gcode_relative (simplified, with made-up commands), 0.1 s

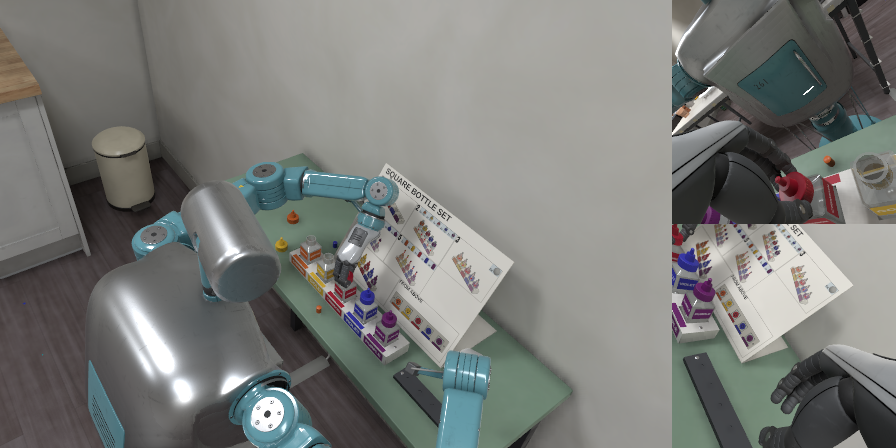R 440 -341 153, -1 0 -100, 92 39 -1, 25, tips 15 27 124, 24 67 125, 6 66 125. L 477 49 102, 0 -1 -100, 92 40 -1, 24, tips 19 -27 124, 24 -68 125, 6 -64 124. Base. Camera -148 -657 1092, 47 58 -66, 81 -59 6

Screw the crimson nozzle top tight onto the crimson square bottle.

T1 G91 G1 X0.0 Y0.0 Z0.0 A0.0 B0.0 C0.0 S25.1
T2 G91 G1 X0.0 Y0.0 Z0.0 A-0.1 B-0.1 C-4.4 S9.2
